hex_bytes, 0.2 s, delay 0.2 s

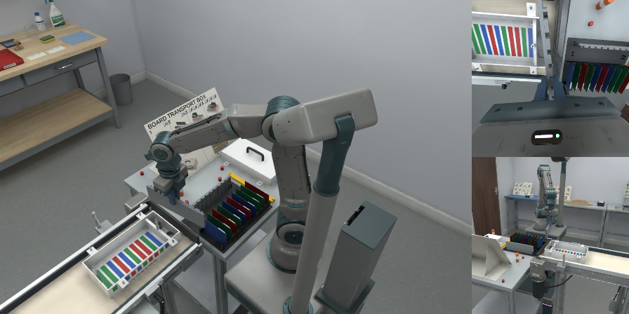R -206 847 783, 0 100 0, 53 0 85, 11. Base. Camera 1090, 0 65 76, 100 1 0

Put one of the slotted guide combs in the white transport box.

8886818147F67FA4CAFED800800800
